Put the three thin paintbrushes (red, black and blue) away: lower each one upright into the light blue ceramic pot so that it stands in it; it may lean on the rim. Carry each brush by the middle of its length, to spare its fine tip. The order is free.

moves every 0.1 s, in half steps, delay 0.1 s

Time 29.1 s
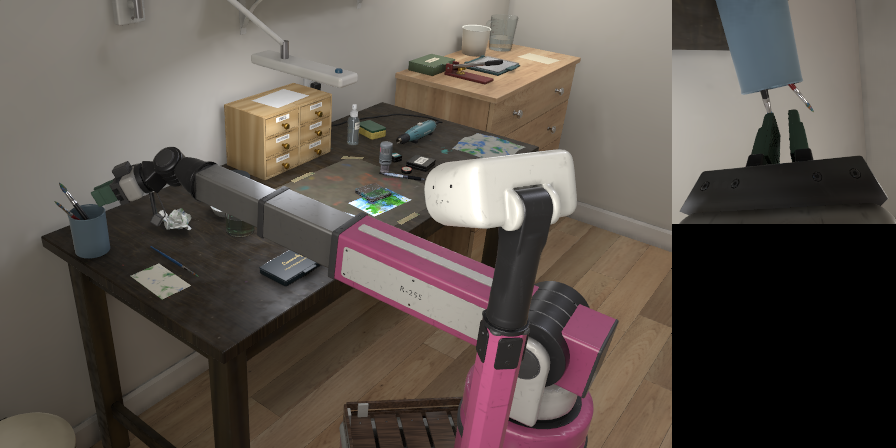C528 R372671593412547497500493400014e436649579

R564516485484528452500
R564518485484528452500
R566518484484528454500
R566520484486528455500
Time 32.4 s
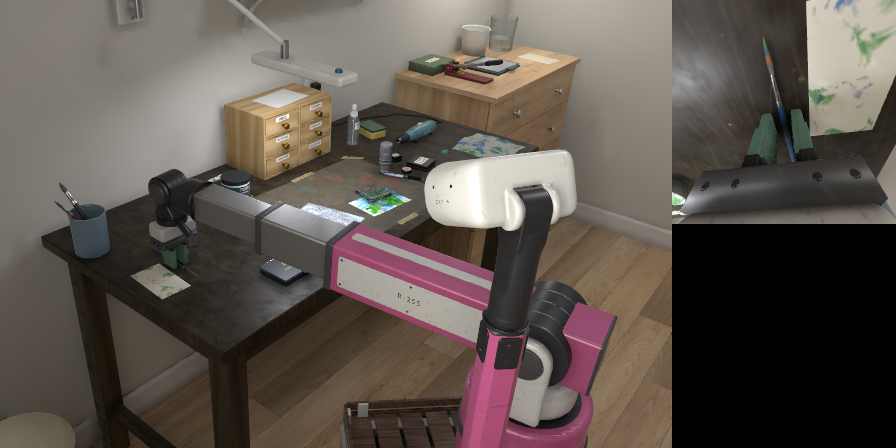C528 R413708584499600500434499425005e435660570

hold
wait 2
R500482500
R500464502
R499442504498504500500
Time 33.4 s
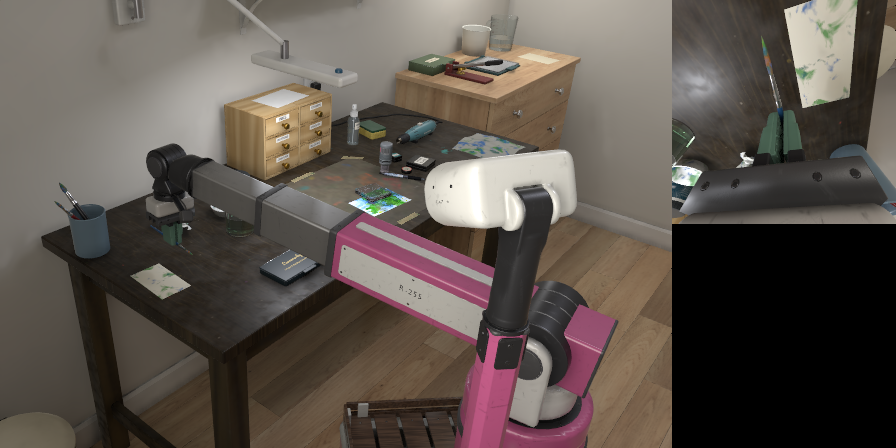C528 R411691585498599490422492438005e433645576

R486452512471546503500
R483456513471548503500
R481458515471546503500
R480460519471546505500
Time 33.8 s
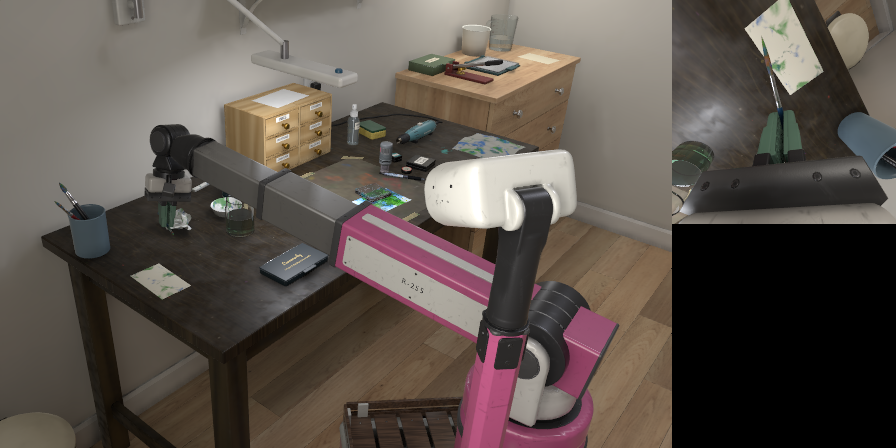C528 R407681588488594469405479475005e433639587

R478460520471546505500
R476462520471546503500
R473464524471546503500
R471466525471546503500
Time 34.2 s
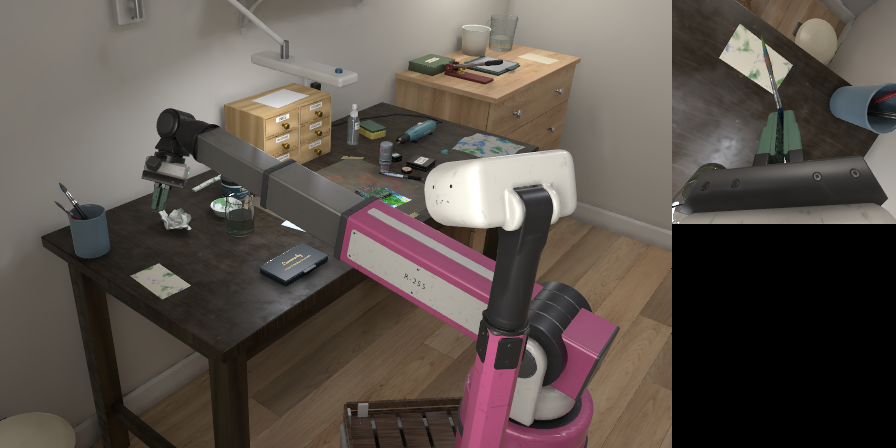C528 R402675592475587458403476508005e434636597

R471468527471548503500
R473468527471548503500
R473468527471546505500
R473466527471546505500
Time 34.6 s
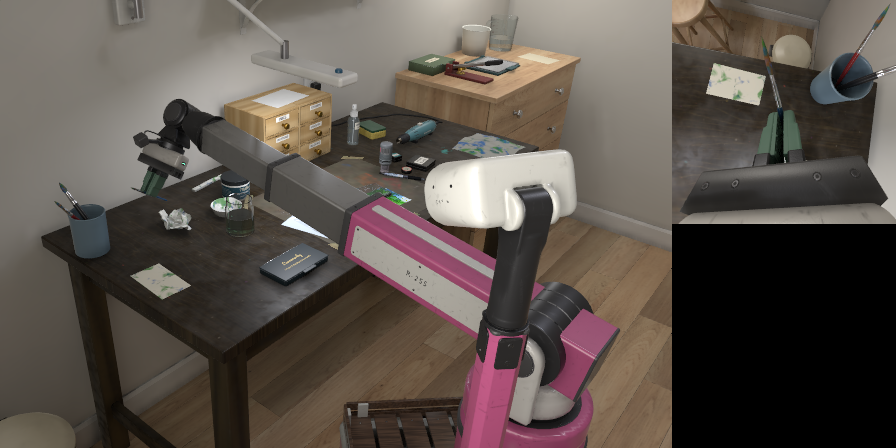C528 R396668597457576452413480545005e436635605

R472466529471546503500
R472466531471546503500
R472468529471546503500
R474470528475542503500
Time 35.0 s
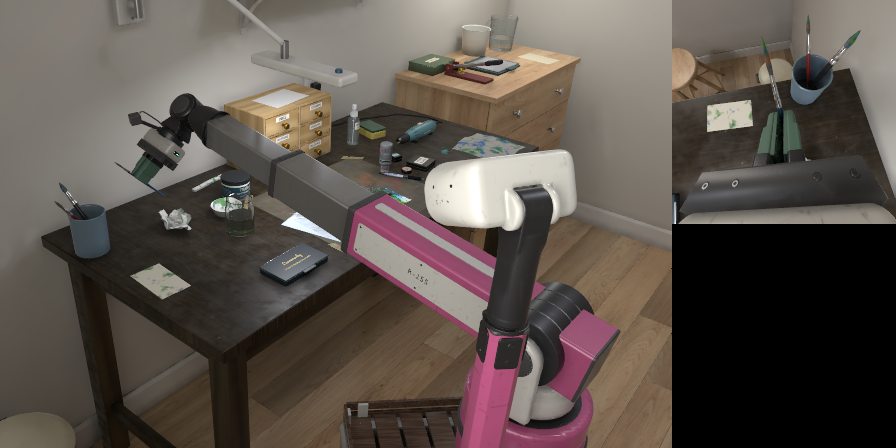C528 R390662603440565454434491574005e437634609

R477470526479534502500
R479472525486524501500
R481476523491514502500
R489486514
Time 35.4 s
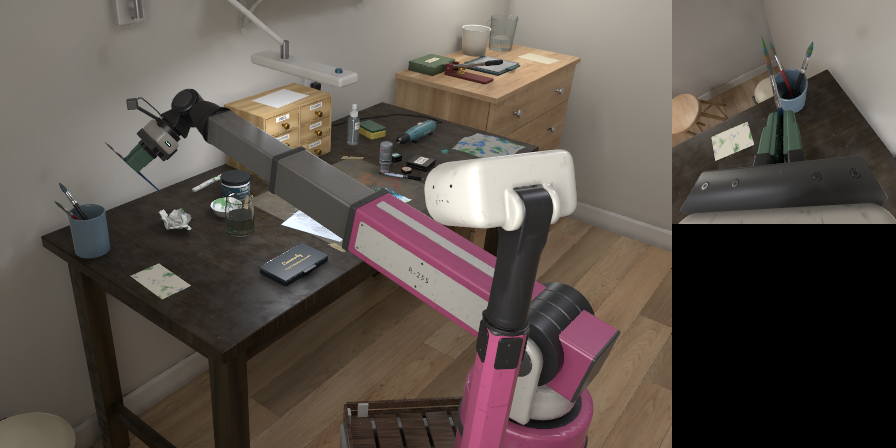C528 R384656609430559459450500586005e437631612

R497492506500502500500
R502496500
hold
R500496498500500502500
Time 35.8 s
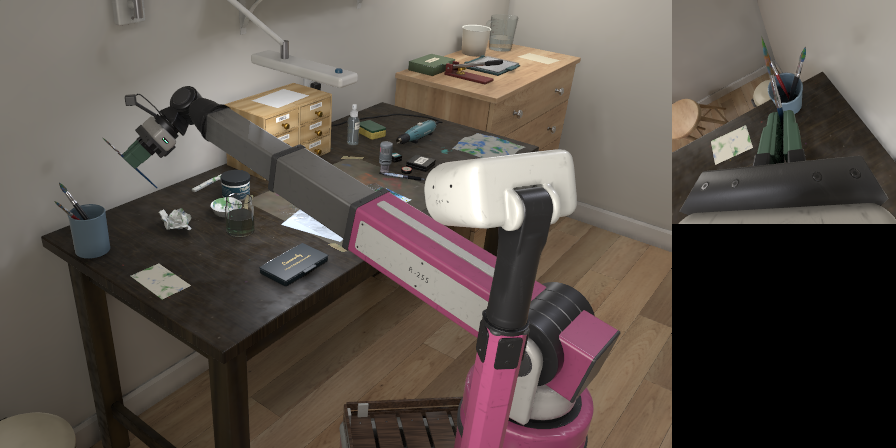C528 R384656609430559460450500587005e436631612

R489492492497500504500
R476488485495500507500
R463484479488500518500
R453480471482500531500
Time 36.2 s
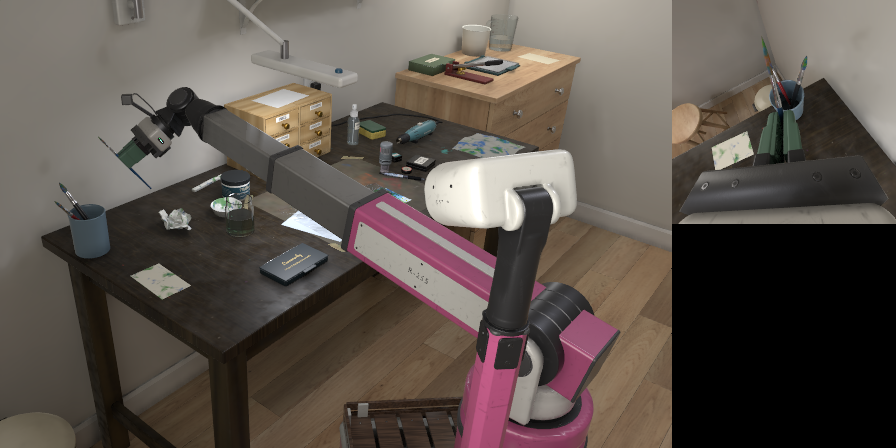C528 R379654606427553457450500587005e433632611

R443478465478500541500
R438482462476500544500
R436500462477500538500
R441524465482500529500
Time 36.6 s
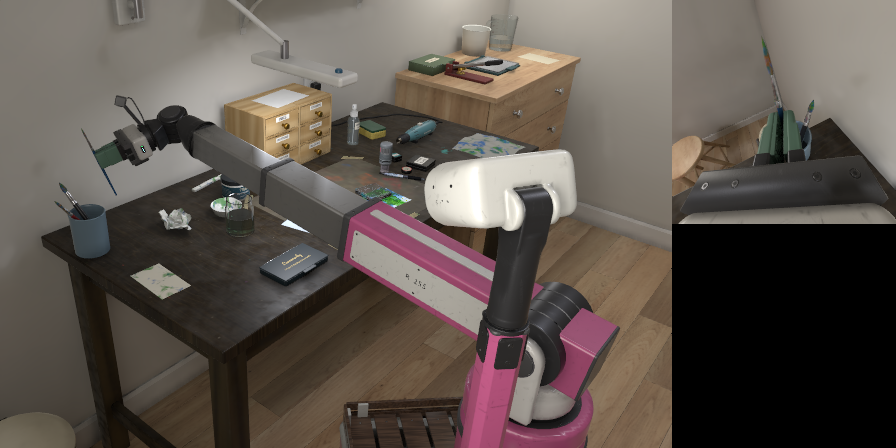C528 R366652598416522451450500587005e426644606

R460546476
R480560488500500502500
R491562494505500493500
R496560497508500487500
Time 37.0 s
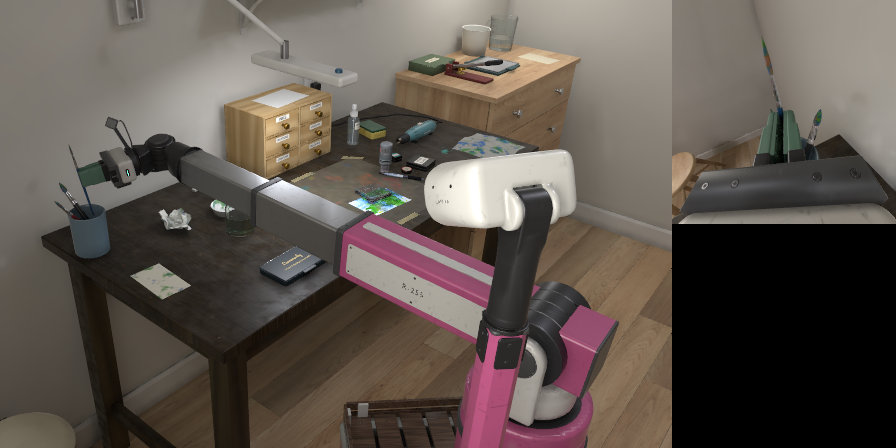C528 R360664595415517451450500587005e421657603

R498550498509500483500
R500544498507500485500
R500540500506500489500
R500536500506500491500
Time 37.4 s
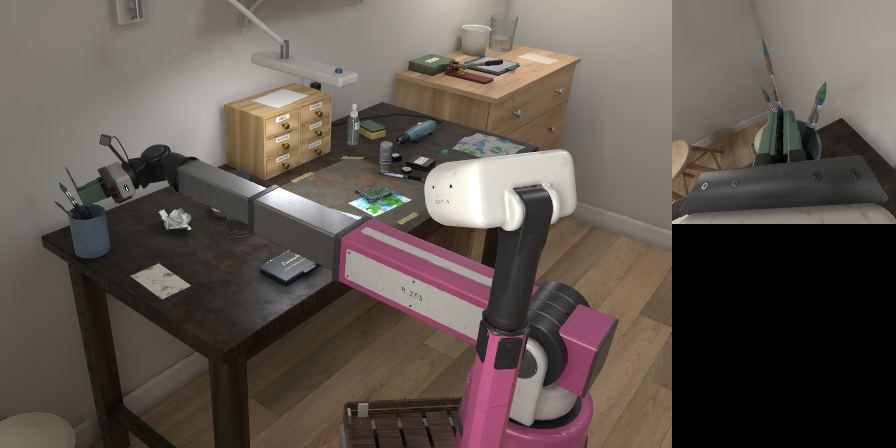C528 R359675594417528452450500587005e419661602

R500528500
R500520500
R502510500500500498500
hold
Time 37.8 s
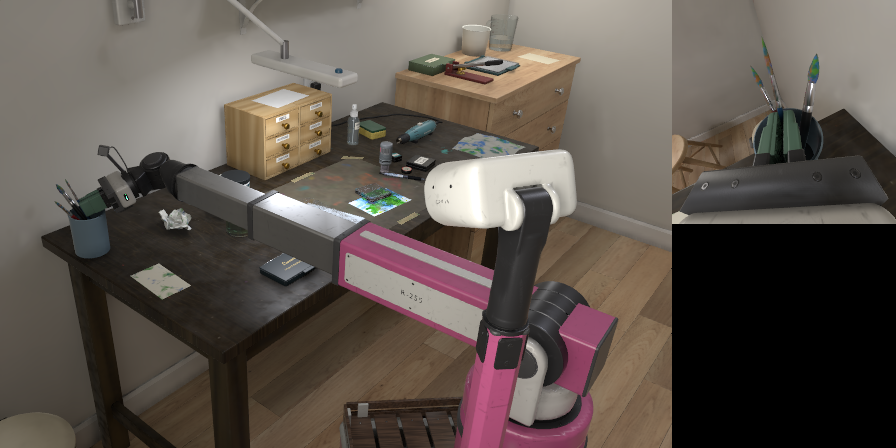C528 R359680594418531453450500587005e419664602

hold
hold
R502496502500500500510
R502496502500500500508
hold
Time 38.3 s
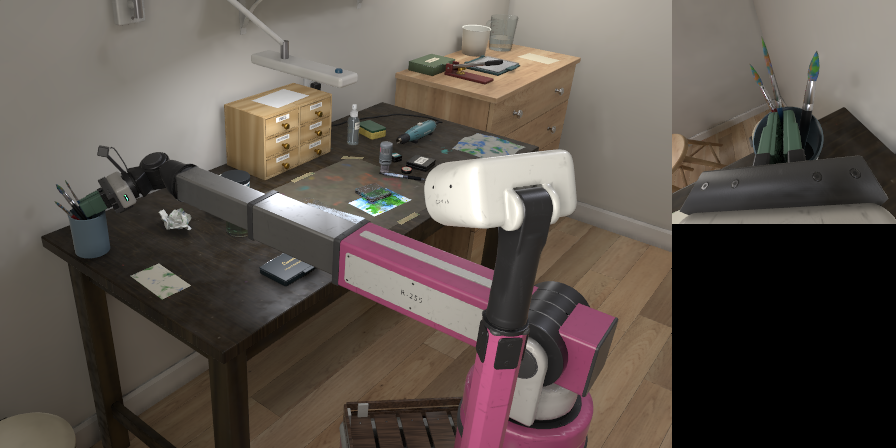C528 R359680594418532453450500587015e419664602

hold
R504488501
R509474506
R524456513
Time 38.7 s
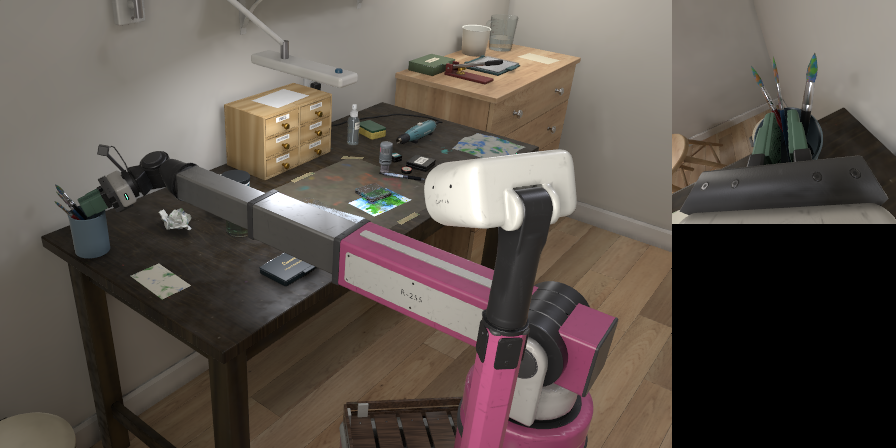C528 R360678594418532453450500587013e419662602

R539438521
R557428533
R576426542
R585432548500500502540
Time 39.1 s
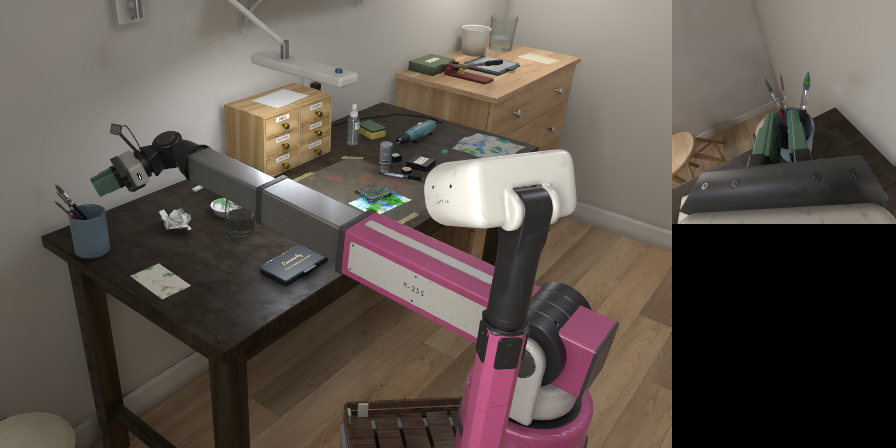C528 R371664601418532453450500587013e430650608

R579440545500500502540
R564454538500500500540
R546468527500500500540
R528480515500500500521
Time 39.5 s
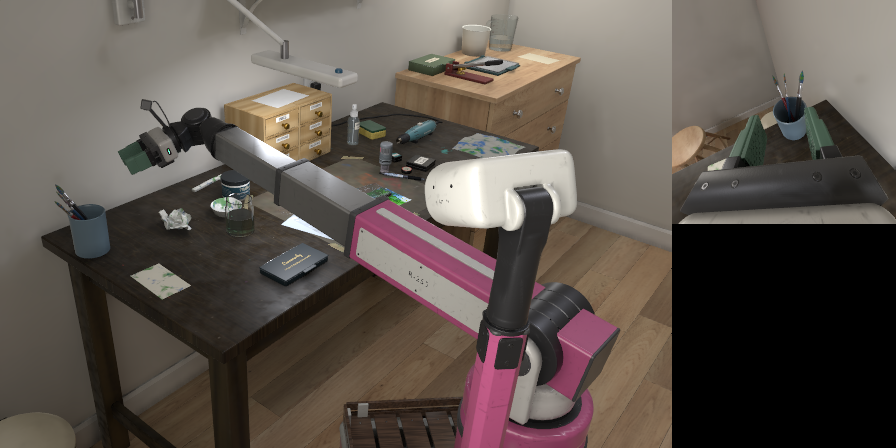C528 R385654609418532453450500587069e442642615

R511490506
R504496503
hold
hold
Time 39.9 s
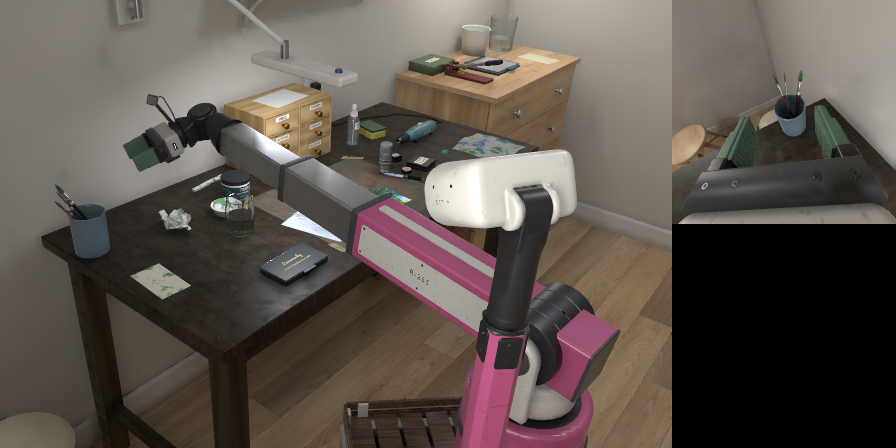C528 R386654610418532453450500587070e444641615

hold
hold
hold
hold
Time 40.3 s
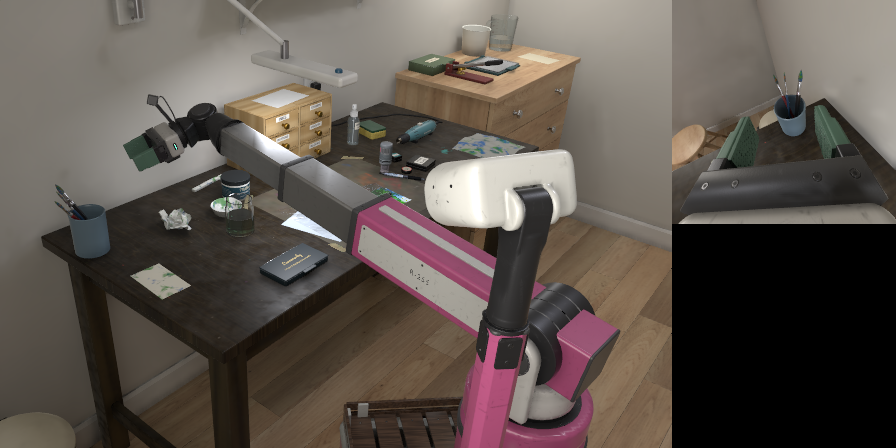C528 R386654610418532453450500587070e444641615

hold
hold
hold
hold
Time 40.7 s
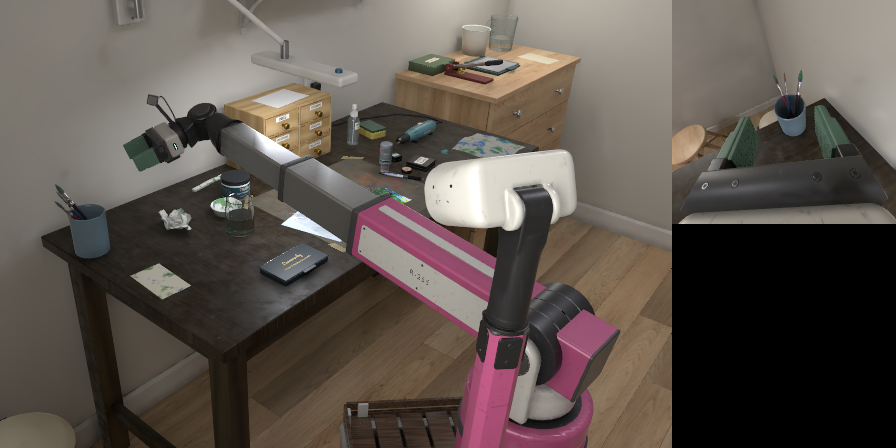C528 R386654610418532453450500587070e444641615

done
